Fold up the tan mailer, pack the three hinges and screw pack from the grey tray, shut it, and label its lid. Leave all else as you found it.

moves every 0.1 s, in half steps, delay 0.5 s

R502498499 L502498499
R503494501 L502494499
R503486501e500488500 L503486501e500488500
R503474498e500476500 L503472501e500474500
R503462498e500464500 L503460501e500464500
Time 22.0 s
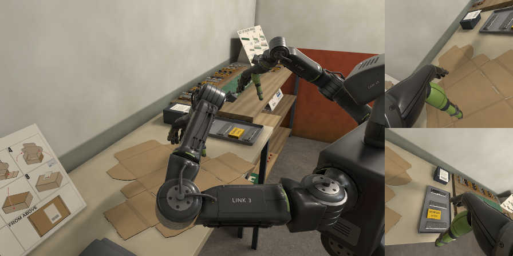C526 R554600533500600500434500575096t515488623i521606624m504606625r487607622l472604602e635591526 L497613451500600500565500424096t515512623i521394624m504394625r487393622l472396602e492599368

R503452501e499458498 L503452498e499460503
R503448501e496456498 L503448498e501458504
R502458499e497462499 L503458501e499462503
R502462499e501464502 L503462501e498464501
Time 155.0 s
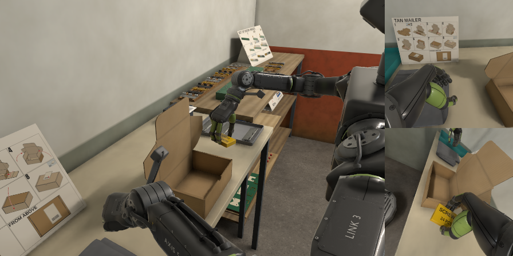C526 R524626483501600499428500430045t515516624i524576625m507577625r490542556l478542550e610589524 L465616380514582556597500477036t515479624i521428626m504427625r488427621l473425610e529570287

R441524409501484502500
R446542426501494502500
R467560456
R488574486
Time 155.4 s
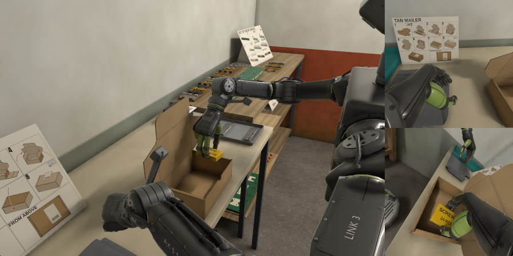C526 R512625462501600499444500417045t515516624i524576625m507577625r490542556l478542550e587592514 L465616380514582556597500477036t515479624i521428626m504427625r488427621l473425610e529570287

R501572502
R504562503
R503546501
R503532501
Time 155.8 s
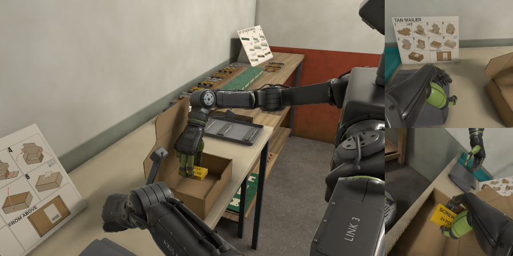C526 R497631439502600499457500410045t515516624i524576625m507577625r490542556l478542550e569593499 L465616380514582556597500477036t515479624i521428626m504427625r488427621l473425610e529570287

R503516501
hold
hold
hold
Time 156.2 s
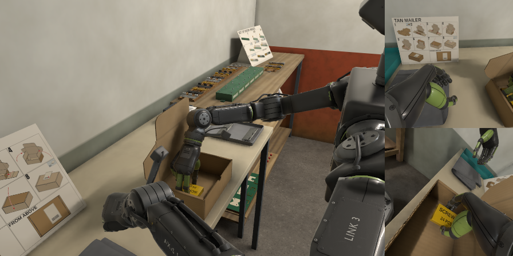C526 R495646437501600499456500410045t515516624i524576625m507577625r490542556l478542550e570601495 L465616380514582556597500477036t515479624i521428626m504427625r488427621l473425610e529570287

hold
Rt502515498r500501500
R504496503
hold
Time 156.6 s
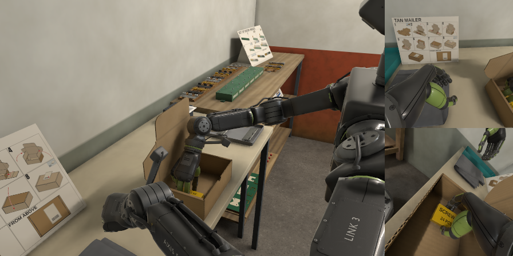C526 R495651437501600499456500410045t515516624i524576625m507577625r490542556l478542550e570603494 L465616380514582556597500477036t515479624i521428626m504427625r488427621l473425610e529570287

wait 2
Rt501508499i499496499m500496499
Rt499500500i500499500m500499500
Rt500498500i500502500m500502500
Rt500496500i500504500m500505500
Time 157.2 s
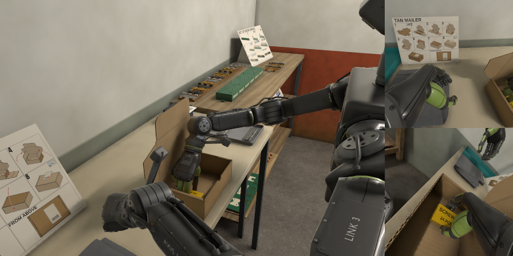C526 R496650437501600499456500410045t516516624i524577625m507577625r490543556l478542550e571603494 L465616380514582556597500477036t515479624i521428626m504427625r488427621l473425610e529570287

Rt500494500i500508500m500508500r500499502l500499501
Rm500506500r500500504l501498505
Rt500497500i500503500m500504500r500499504l500499504
Rr500498506l500500504
Rr500498505l501499504
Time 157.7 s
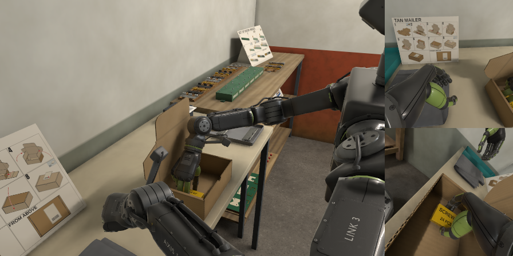C526 R496650437501600499456500410049t515514625i524578625m507578625r490543556l478542550e571603494 L465616380514582556597500477036t515479624i521428626m504427625r488427621l473425610e529570287

Rm499501500r500500503
R503484501t500501500r500500502l501499503
R505458502r500500502
R509428505m500501500e494464519
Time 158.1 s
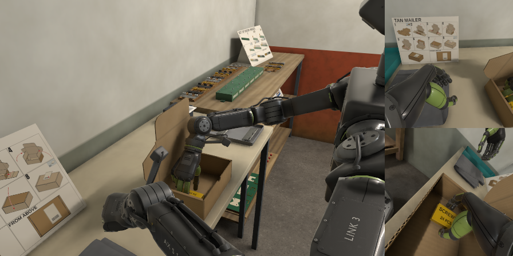C526 R496650437501600499456500410061t515509625i524585625m507584625r490542560l478540554e571603494 L465616380514582556597500477036t515479624i521428626m504427625r488427621l473425610e529570287

R513402509m501500500
R528406533500506500500m501499500
R546438571500518500500
R561470601499526498500m500499500
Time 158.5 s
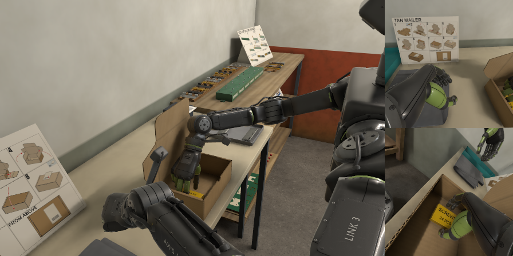C526 R496648437501600499456499410061t515509625i524584625m506585625r490541565l479539559e571602494 L465616380514582556597500477036t515479624i521428626m504427625r488427621l473425610e529570287

R568488614499530498500
R568496614500530500500
R567500612500530500500e606488557
R564500611499532498500e606482548
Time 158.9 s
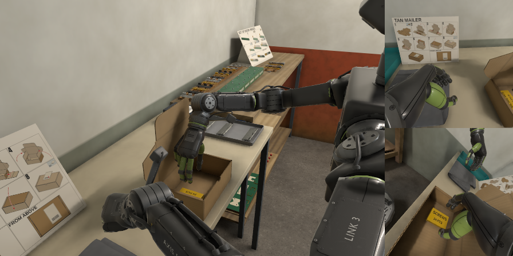C526 R498632440500600499455500411060t515509625i524584625m506585625r490541566l479539559e571594501 L465616380514582556597500477036t515479624i521428626m504427625r488427621l473425610e529570287

R562502612501534497500e604478538
R553506616501538497500e596476528
R541514623500544500500
R526520625500548500500
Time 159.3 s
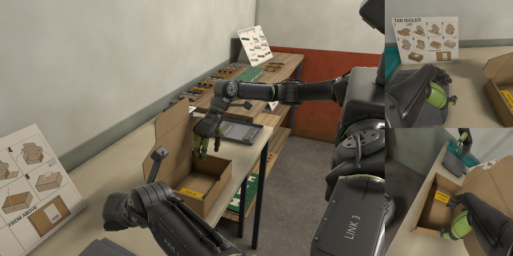C526 R514628466500600499435499424060t515509625i524584625m507584625r490541566l479539559e592593516 L465616380514582556597500477036t515479624i521428626m504427625r488427621l473425610e529570287

R518524627502552499500
R513524625502554499500
R513524625500556500500
R513526625500556500500
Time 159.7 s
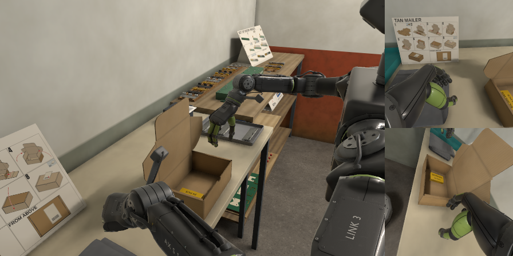C526 R526629491501600499416500445060t515509625i524584625m507584625r490541566l479539559e615589525 L465616380514582556597500477036t515479624i521428626m504427625r488427621l473425610e529570287

R515526624502556499500
R515526624502556499500
R513524621502554499500
R511522604503546501500
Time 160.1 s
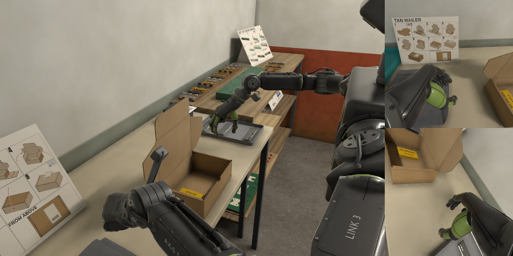C526 R529635519501600499402500482060t515509625i524584625m507584625r490541566l479539559e627586526 L465616380514582556597500477036t515479624i521428626m504427625r488427621l473425610e529570287

R508516583503536501500e482502500
R505510551502524499500
R502502521
hold
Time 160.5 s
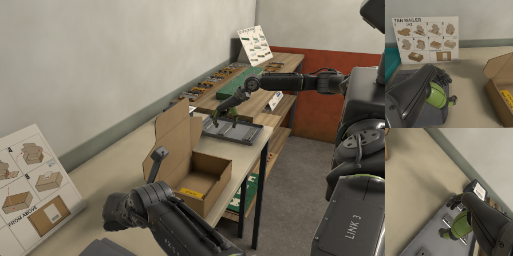C526 R532641546501600498403502524060t515509625i524584625m507584625r490541566l479539559e630586526 L465616380514582556597500477036t515479624i521428626m504427625r488427621l473425610e529570287

hold
hold
hold
R501498497
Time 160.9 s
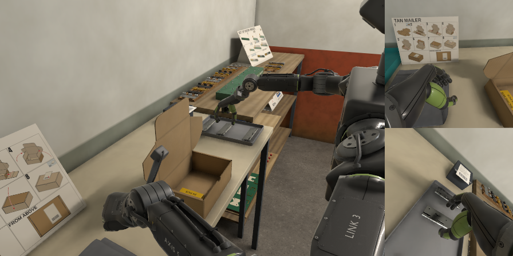C526 R534644561501600499411501545060t515509625i524584625m507584625r490541566l479539559e627587526 L465616380514582556597500477036t515479624i521428626m504427625r488427621l473425610e529570287

R500498496
hold
hold
hold
Rt499499500i499501500m500499500
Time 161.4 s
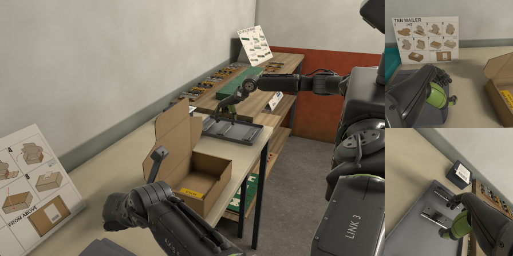C526 R534645562501600499411501546060t515509625i524584625m507584625r490541566l479539559e626587526 L465616380514582556597500477036t515479624i521428626m504427625r488427621l473425610e529570287

Rt500495501i498506501m499489498
Rt500487500i495514500m498468479
Rt500482499i494517499m499463461
Rt500484498i494514498m501475457
Ri496507498m501491472
Rm501499489
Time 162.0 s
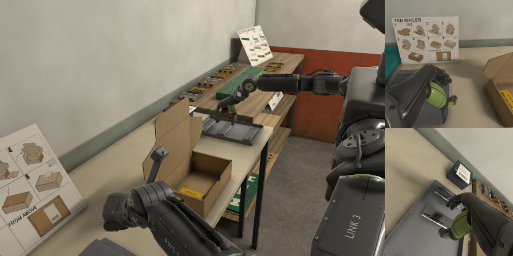C526 R534645561501600499411501546060t515509625i524585626m506583625r490541566l479539559e626587526 L465616380514582556597500477036t515479624i521428626m504427625r488427621l473425610e529570287

Rm501500496
Rm500500498
Rt500515502i500488502
Rt500516501
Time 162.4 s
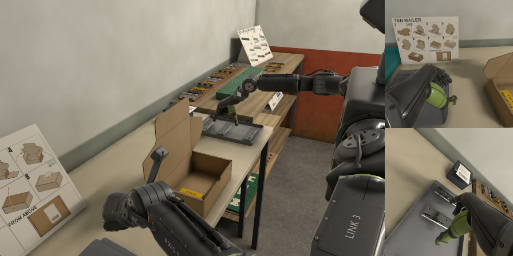C526 R534645561501600499411501546070t515489624i517604624m506544582r490541566l479539559e626587526 L465616380514582556597500477036t515479624i521428626m504427625r488427621l473425610e529570287

Rt500514498i500487500
Rt500509492i500489491
Rt501511485i500489486
Rt501510485i501490484
Rt500504491i500497492
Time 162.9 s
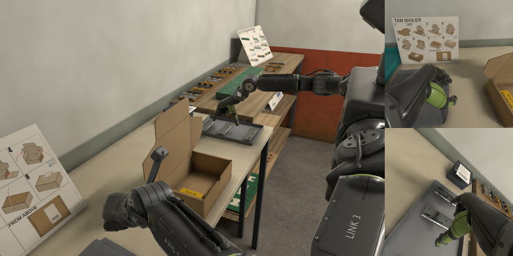C526 R534645561501600499411501546067t515491624i515602625m506544575r490541566l479539559e626587526 L465616380514582556597500477036t515479624i521428626m504427625r488427621l473425610e529570287

Rt499501498i500500499
Rt500504499i500498501m500500499r500500499
Rt499500500i500499500m501500500r500499500
Rt500503499i500496498m500500499r500500499
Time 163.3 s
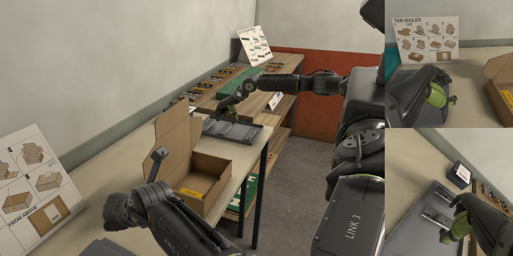C526 R534645561501600499411501546038t516510617i516583617m506544574r490541566l479539559e626587526 L465616380514582556597500477036t515479624i521428626m504427625r488427621l473425610e529570287

Rt500506499i500493498m500500497r500500497l500500498
Rt501509498i501491497l501500497
Rt500498499i500503499m500500501r500500501l500500501
Ri499506500m500500503l500500502
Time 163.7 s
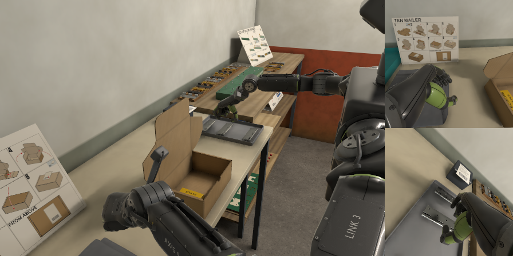C526 R534645561501600499411501546030t516516608i516579610m506544574r490541566l479539559e626587526 L465616380514582556597500477036t515479624i521428626m504427625r488427621l473425610e529570287

hold
Rr500500501
hold
hold
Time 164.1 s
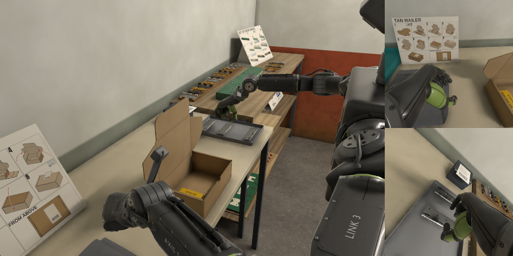C526 R534645561501600499411501546023t516520607i516573608m506544572r490540564l479539558e626587526 L465616380514582556597500477036t515479624i521428626m504427625r488427621l473425610e529570287

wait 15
R502512499
R502538499500498500500
R502550499
R502540499
R503528501
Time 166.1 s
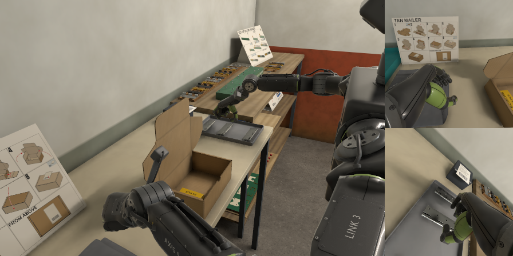C526 R534645561501600499411501546028t516517606i516577608m506544574r490540566l479539559e626587526 L465616380514582556597500477036t515479624i521428626m504427625r488427621l473425610e529570287

R502522499
R502516499
hold
R502500499
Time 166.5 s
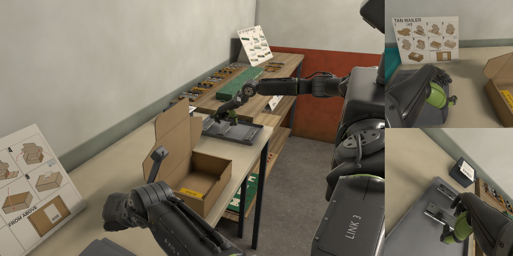C526 R534652561501600499411502545028t516517606i516577608m506544574r490540566l479539559e625590525 L465616380514582556597500477036t515479624i521428626m504427625r488427621l473425610e529570287

hold
hold
Rt501505500i501495500
hold
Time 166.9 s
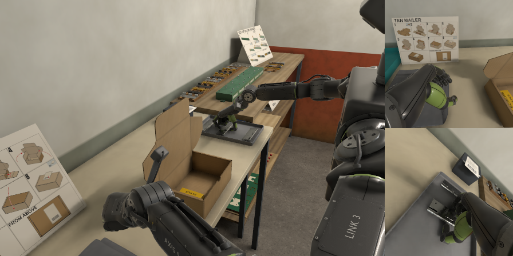C526 R534657561501600499411501545028t516517606i516577607m506544574r490540566l479539559e624592524 L465616380514582556597500477036t515479624i521428626m504427625r488427621l473425610e529570287

hold
Rt500502500i500495501
Rt499497500
Ri500500501
Rt500501499i500499499m500500499
Rt500504499i500497498m500500497r500500497l500500498
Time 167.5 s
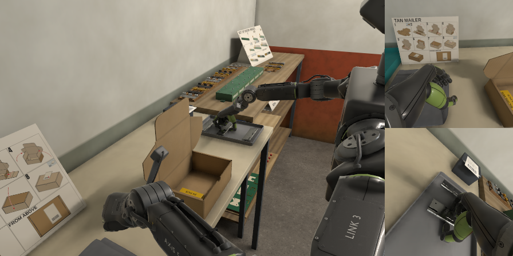C526 R534657561501600499411501545025t516519607i516575607m506544574r490540566l479539559e624592524 L465616380514582556597500477036t515479624i521428626m504427625r488427621l473425610e529570287

Rl501500497
Rt501504499i501496499m500500497r500500497
R502494499m500500497r500500497l501501498
R502486499m500500497l500501498
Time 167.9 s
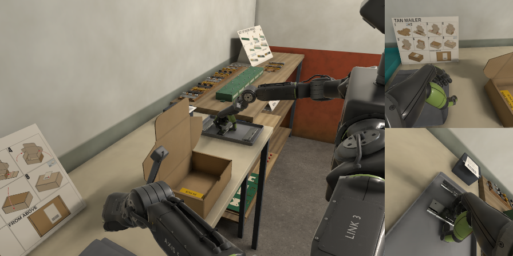C526 R534657561501600499411501545023t516519607i517570608m506544574r490540566l479539559e624592524 L465616380514582556597500477036t515479624i521428626m504427625r488427621l473425610e529570287

R500480500t500502500m500500497r500501498
R500478500i500495499l500500499
R502470499t500504499i501493499m500500498r500501498l500500499
R502458499t500505498i501493498m500500498l500501498
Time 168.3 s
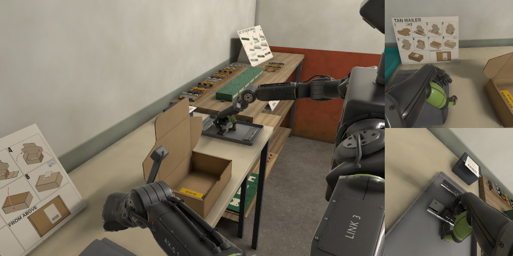C526 R534657561501600499411501545020t516522606i517570607m506544571r490540563l479539557e624592524 L465616380514582556597500477036t515479624i521428626m504427625r488427621l473425610e529570287

R499450498t500507498i501492497m500501498r500501498
R499446498
R502458499m500501498r500501498l500501498
R502478499
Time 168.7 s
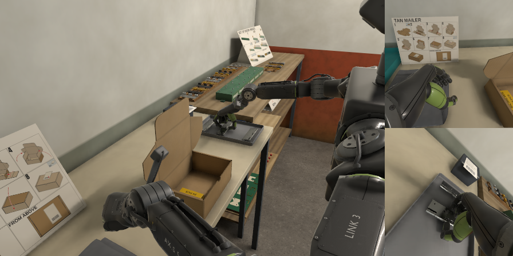C526 R534655561501600499411502545020t517522607i517570608m506544568r490541560l479540555e625591524 L465616380514582556597500477036t515479624i521428626m504427625r488427621l473425610e529570287

hold
hold
R497486459500480500500
R495474418500460500500m500500499r499501499
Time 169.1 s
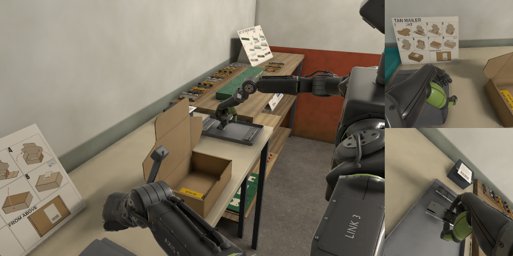C526 R534645561501600499411501545020t517522607i517570608m506545565r490542558l478541553e626588526 L465616380514582556597500477036t515479624i521428626m504427625r488427621l473425610e529570287

R494468394501450502500
R492466381498444501500e513486503
R493466374498440501500
R492464375500440500500
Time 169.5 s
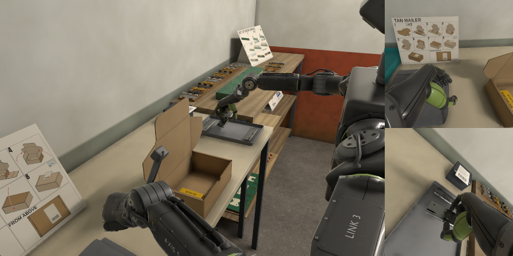C526 R534643562501600499411501545020t517522607i517570608m506545564r490543557l478542551e627587526 L465616380514582556597500477036t515479624i521428626m504427625r488427621l473425610e529570287

R492466375500442500500
R492464375498442501500
R492464375498440501500
R489466374497440499500
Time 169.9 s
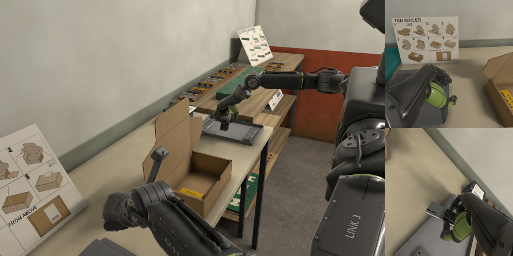C526 R532638541501600499401501512020t517522607i517570608m506545563r490543556l478542551e630585526 L465616380514582556597500477036t515479624i521428626m504427625r488427621l473425610e529570287

R479470376497442499500e427512492
R467478380498444501500e410514484
R452486385500448500500e394518475
R441494391500452500500e383518462
